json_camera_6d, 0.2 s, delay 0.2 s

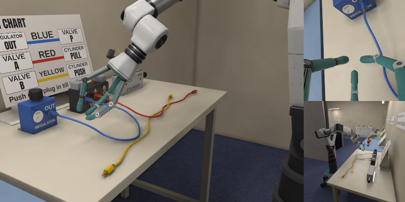R -189 32 834, -65 75 10, 72 58 39, 27, tips 0 -20 200, 17 10 200, -17 10 199. Base. Camera 392, 1 -95 -31
{"arm": {"position": [-0.189, 0.032, 0.834], "rotation": [-0.235, -0.321, 0.917, 0.719, 0.577, 0.387], "gripper": 0.027, "thumb": [0.000, -0.020, 0.200], "index": [0.017, 0.010, 0.200], "middle": [-0.017, 0.010, 0.199]}, "base": [0.000, 0.000, 0.000]}

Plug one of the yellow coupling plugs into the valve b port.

{"arm": {"position": [-0.162, 0.042, 0.808], "rotation": [-0.552, -0.272, 0.788, 0.596, 0.533, 0.601], "gripper": 0.027, "thumb": [0.000, -0.020, 0.200], "index": [0.018, 0.010, 0.200], "middle": [-0.018, 0.010, 0.200]}, "base": [0.000, 0.000, 0.000]}
